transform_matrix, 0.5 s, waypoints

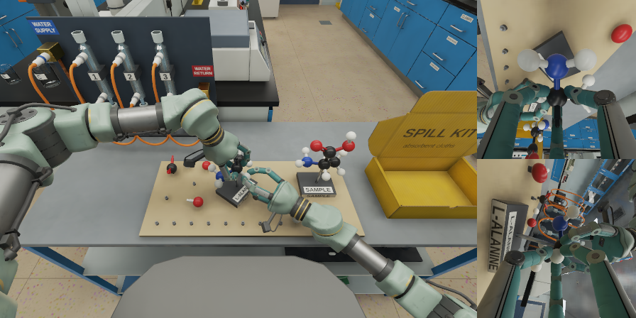R 493 -27 868, 58 82 4, 13 -14 98, 16, tips 0 -15 145, 15 6 145, -15 8 145. L 516 8 887, 15 -35 -93, 63 75 -18, 27, tips 0 22 145, 18 -10 144, -20 -10 145. Base. Head 0 48. Camera 105 -1 1386, 66 0 -75, 0 -100 0
right matrix: -0.806 0.128 0.578 0.493 0.563 -0.135 0.815 -0.027 0.183 0.982 0.037 0.868; gripper: 0.016; thumb: 0.000 -0.015 0.145; index: 0.015 0.006 0.145; middle: -0.015 0.008 0.145
left matrix: -0.759 0.634 0.146 0.516 0.562 0.752 -0.345 0.008 -0.329 -0.180 -0.927 0.887; gripper: 0.027; thumb: 0.000 0.022 0.145; index: 0.018 -0.010 0.144; middle: -0.020 -0.010 0.145
base: 0.000 0.000 0.000
head: 0.001 0.839

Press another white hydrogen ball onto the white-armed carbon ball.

right matrix: -0.807 0.125 0.577 0.492 0.562 -0.137 0.816 -0.028 0.181 0.983 0.040 0.868; gripper: 0.003; thumb: 0.000 0.001 0.137; index: -0.006 -0.005 0.132; middle: 0.007 -0.004 0.132
left matrix: -0.760 0.635 0.141 0.518 0.562 0.750 -0.349 0.011 -0.327 -0.186 -0.927 0.888; gripper: 0.012; thumb: 0.000 -0.009 0.126; index: -0.020 0.010 0.112; middle: 0.020 0.010 0.111
